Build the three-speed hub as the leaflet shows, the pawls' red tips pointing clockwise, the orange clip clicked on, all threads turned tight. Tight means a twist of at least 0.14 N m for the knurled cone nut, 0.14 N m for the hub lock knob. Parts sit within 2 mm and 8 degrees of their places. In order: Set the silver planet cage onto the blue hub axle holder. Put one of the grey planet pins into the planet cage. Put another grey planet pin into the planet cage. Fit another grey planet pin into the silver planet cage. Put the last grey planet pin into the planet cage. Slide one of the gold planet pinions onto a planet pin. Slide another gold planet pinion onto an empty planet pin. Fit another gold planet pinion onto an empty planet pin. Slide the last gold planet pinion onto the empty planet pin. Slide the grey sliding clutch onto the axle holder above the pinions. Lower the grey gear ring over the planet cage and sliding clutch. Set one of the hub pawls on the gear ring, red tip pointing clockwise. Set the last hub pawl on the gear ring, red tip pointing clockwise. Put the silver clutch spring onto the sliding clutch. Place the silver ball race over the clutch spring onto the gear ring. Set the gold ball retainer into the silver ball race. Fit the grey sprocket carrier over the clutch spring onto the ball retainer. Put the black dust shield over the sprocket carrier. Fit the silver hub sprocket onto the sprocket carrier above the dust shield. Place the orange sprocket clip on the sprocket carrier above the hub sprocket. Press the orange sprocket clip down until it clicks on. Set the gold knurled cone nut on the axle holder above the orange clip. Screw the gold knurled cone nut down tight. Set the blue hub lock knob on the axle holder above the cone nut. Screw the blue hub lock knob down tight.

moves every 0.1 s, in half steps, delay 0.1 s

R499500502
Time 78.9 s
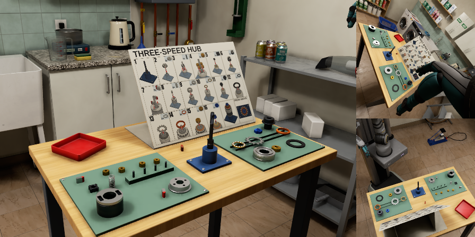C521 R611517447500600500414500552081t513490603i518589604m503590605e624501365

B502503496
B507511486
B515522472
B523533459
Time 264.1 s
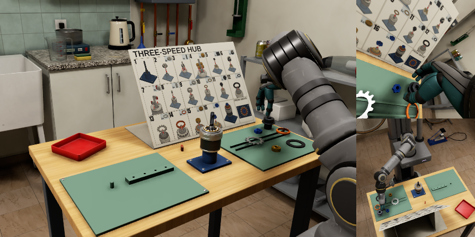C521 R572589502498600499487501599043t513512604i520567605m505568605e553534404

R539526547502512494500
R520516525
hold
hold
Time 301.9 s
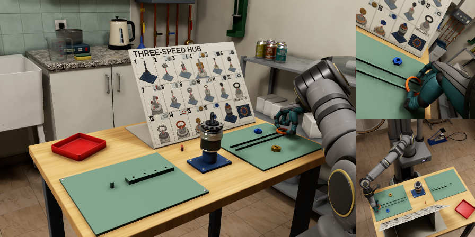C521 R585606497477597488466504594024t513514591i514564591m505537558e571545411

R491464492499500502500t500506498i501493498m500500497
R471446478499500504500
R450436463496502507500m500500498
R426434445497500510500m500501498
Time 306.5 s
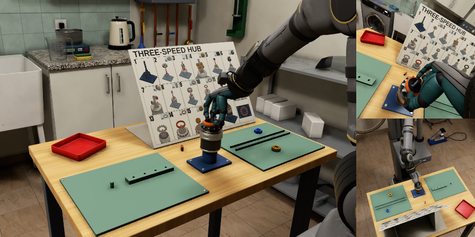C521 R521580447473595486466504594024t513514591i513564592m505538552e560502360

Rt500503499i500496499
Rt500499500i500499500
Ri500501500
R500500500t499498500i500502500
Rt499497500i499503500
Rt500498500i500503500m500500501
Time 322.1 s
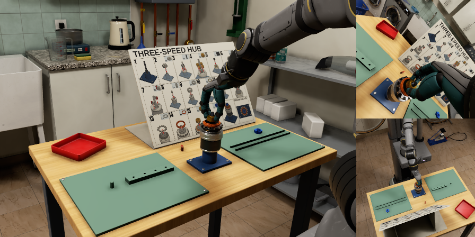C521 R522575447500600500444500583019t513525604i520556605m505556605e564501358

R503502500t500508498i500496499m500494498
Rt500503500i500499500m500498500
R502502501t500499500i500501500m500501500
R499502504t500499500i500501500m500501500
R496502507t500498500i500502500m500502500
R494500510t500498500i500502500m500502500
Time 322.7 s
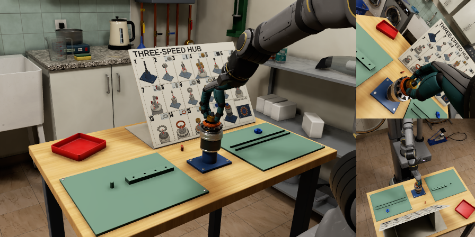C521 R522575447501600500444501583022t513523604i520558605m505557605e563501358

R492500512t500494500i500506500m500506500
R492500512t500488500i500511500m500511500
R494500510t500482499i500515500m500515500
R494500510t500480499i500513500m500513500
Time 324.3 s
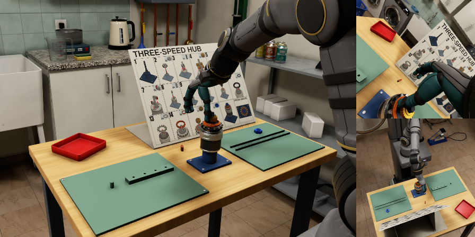C521 R513576455501600499444501583065t518498604i520576605m505576605e549505363

R534500516t490506500
R540500503t488502500
R534500485t489497499
R525500471t492493499
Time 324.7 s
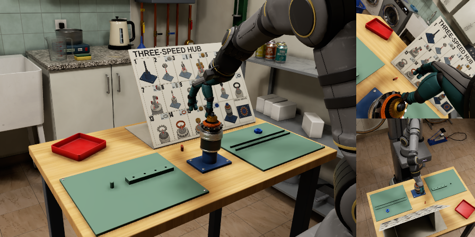C521 R517575458501600499444501583052t515511605i520576605m505576605e549506365

R509500465t496490499
R495500466t500490499e518490476
R480500477t503492500
R471500488t505495500
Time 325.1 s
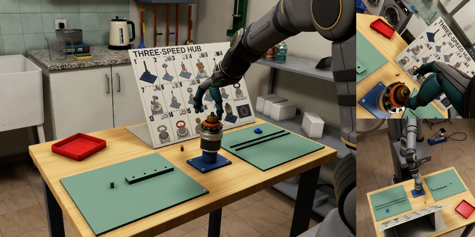C521 R519575453500600500444500583060t505503604i520576605m505576605e554503361

R469500505t506498501
R470500519t506501501
R480500530t506504501
R492500538t504507501
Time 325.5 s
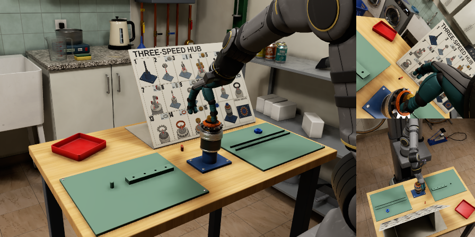C521 R514575452500600499444501583069t511494604i520576605m505576605e551504361

R508500536t500509501
R524500531t496509501
R534500516t493508501
R540502503t488506500
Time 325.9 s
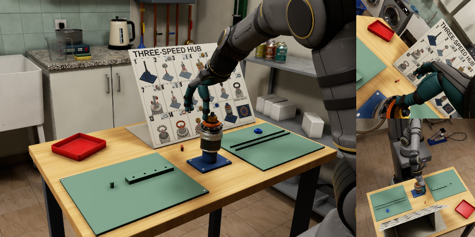C521 R514575457500600499444501583061t525502604i520576605m505576605e548506365

R537502487t486501500
R531504474t487494499
R516504466t489487499
R499504465t494482499
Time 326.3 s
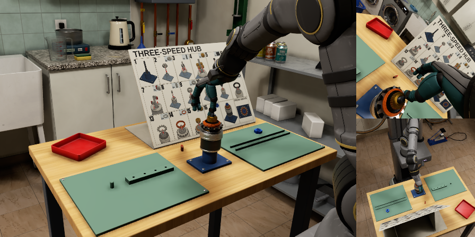C521 R519575456501600500444500583047t509517604i520576605m505576605e553504362

R481502473t500482500
R471500488t503487500
R468498504t506493500
R472500518t506498500
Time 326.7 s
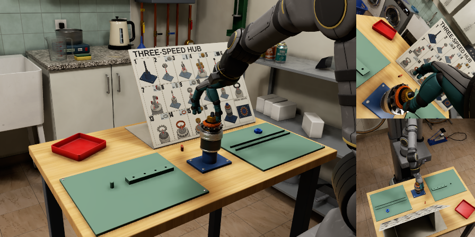C521 R517576451500600500444500583067t506497603i520576605m505576605e554503360

R481500528t506502501
R493500536t504506501
R508500536t500508501
R524500531t496510501
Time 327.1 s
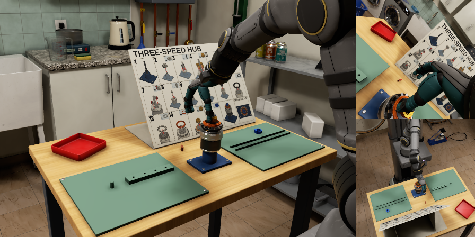C521 R513576454501600499444501583071t517492603i520576605m505576605e549505363

R535500517t492509501
R541500504t491508501
R540502490t486506501
R534502479t482501501
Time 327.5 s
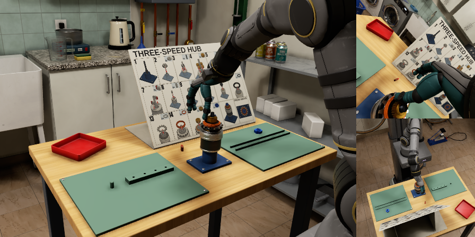C521 R515575457500600499444501583060t530504604i520576605m505576605e549505364

R522504474t478495501
R511504472t475489500
R497504479t474483500
R488504490t473480498
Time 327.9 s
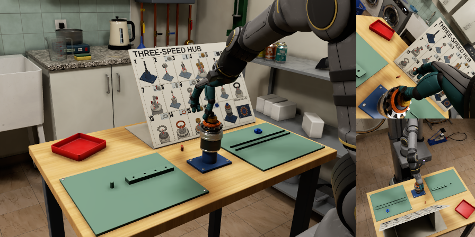C521 R517575453500600499445501583047t528517604i520576605m505576605e554503361

R479502506t473487496
R475500520t480495495
R484500531t488501497
R493498539t494507499
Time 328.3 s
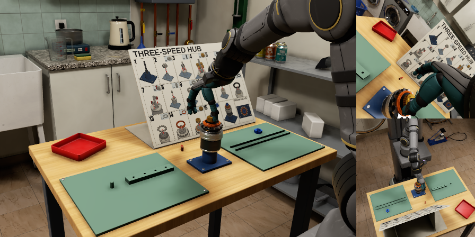C521 R514576452501600499444501583072t502492602i520576605m505576605e552504361

R507498541t496513501
R517504533t500517503
R527504515t508513503
R533500499t511507503
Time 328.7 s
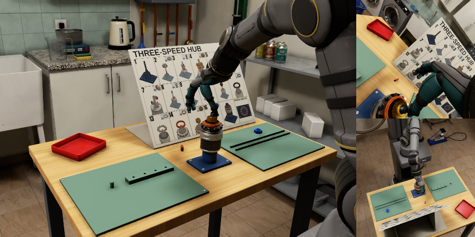C521 R515576458501600499444501583065t495499601i520576605m505576605e549506365

R530498483t512501502
R522500474t510497502
R506500468t507497501
R493500468t506498501
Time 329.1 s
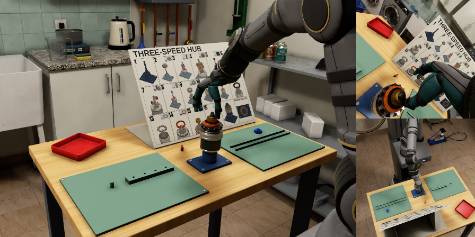C521 R520576456500600500444500583059t508504604i520576605m505576605e553504363

R492500469t506499500
R497500473
R502500483t503501500
Rt500501500
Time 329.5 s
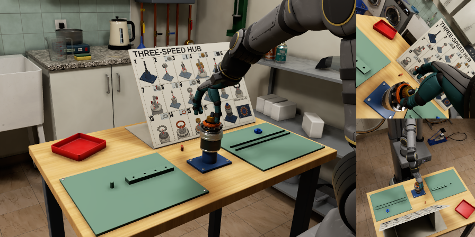C521 R519576450500600500444500583062t514501604i520576605m505576605e558502360

Rt499500500
hold
Rt499500500
hold
R499500510e482504503
R496500517
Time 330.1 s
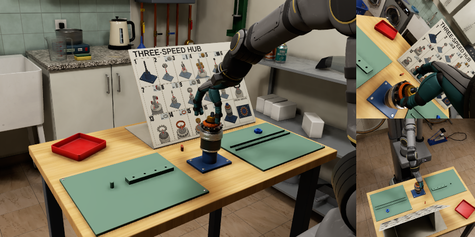C521 R519576449500600500444501583062t513502604i520576605m505576605e559502359

R486500517
R475500510
R470500511
R470500519t500503501
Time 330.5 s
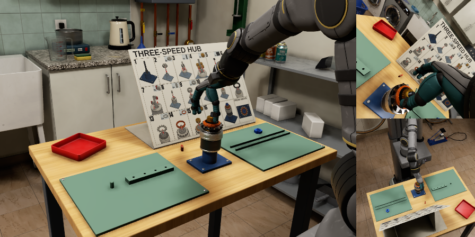C521 R517576451501600499444501583064t513499604i520576605m505576605e554503360

R481500531t500505501
R494500537t498507501
R510500535t496508501
R523500528t493508500
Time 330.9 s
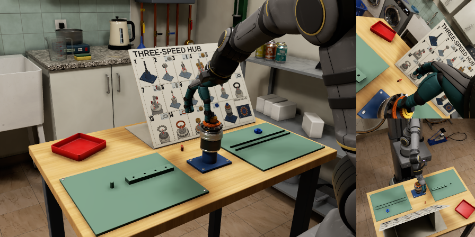C521 R513576455501600499444501583065t519499605i520576605m505576605e548506364

R534500516t490507500
R540502503t488503499
R534500485t489497499
R526500472t492493499
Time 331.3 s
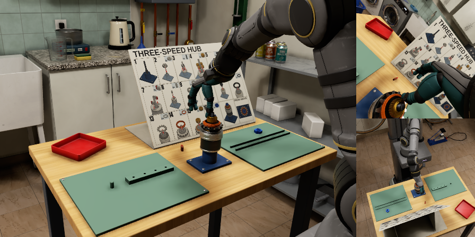C521 R517576458500600500444501583052t512512604i520576605m505576605e550505364

R509500465t496490500
R495500466t500491500
R480500477t503493500
R471500491t505495500
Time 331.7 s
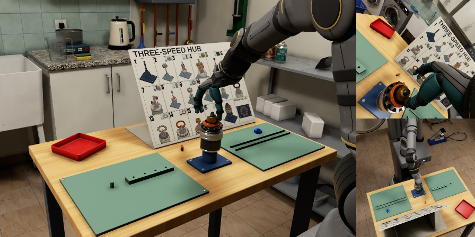C521 R519576453500600500444500583060t505503604i520576605m505576605e555503361

R468500507t506498500
R470500519t506501501
R480500530t506504501
R492500538t502507501
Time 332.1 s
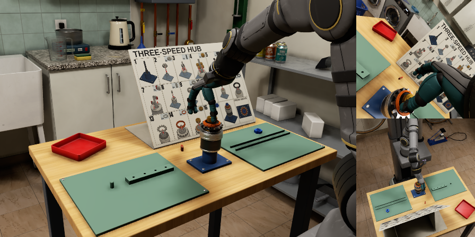C521 R514576453501600499444501583070t513494604i520576605m505576605e551504362

R508500536t499509501
R523500528t495510501
R534500516t492509501
R540500503t488507500
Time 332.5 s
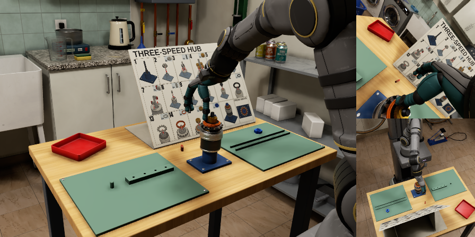C521 R513575457500600499444501583064t524499604i520576605m505576605e548506365

R539502488t485501500
R529502475t486494499
R513502466t489487499
R499502465t495483499
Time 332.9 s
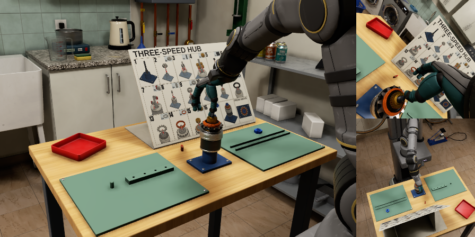C521 R519575456500600500444500583048t508515604i520576605m505576605e554504363

R481502473t500484499
R470502485t505488500
R468500504t507494500
R472500521t507498501e461512512
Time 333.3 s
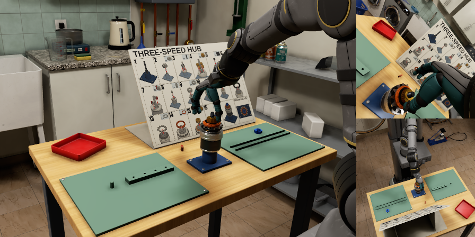C521 R517576451500600500444500583066t505498603i520576605m505576605e555503361

R481500531t506502501
R492500538t504506501
R508500536t500508501
R523500528t496509501
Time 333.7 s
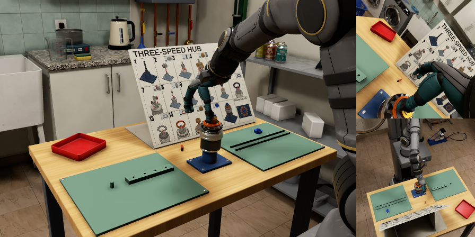C521 R513576455501600499444501583070t518494604i520576605m505576605e549505363

R535500514t492508501
R541500504t491507501
R540502490t486504501
R534504479t483498500
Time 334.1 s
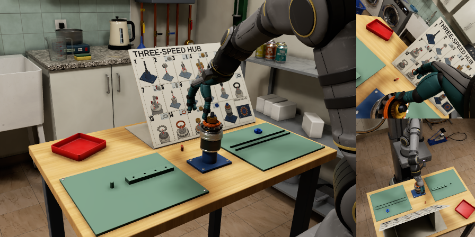C521 R515575457500600499444501583057t528507604i520576605m505576605e549505365

R519504469t481489500
R507506464t481481499
R496506471t478475498
R488506480t480469497
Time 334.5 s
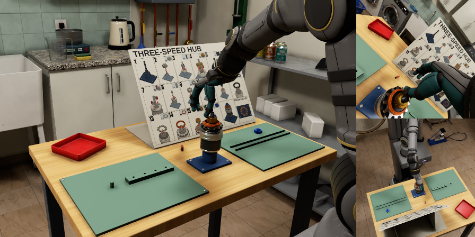C521 R517575454500600500445501583039t518525604i520576605m505576605e553504362

R485508493t485463496
R485510508t491461494
R493510520t495460493
R503510527t499462492
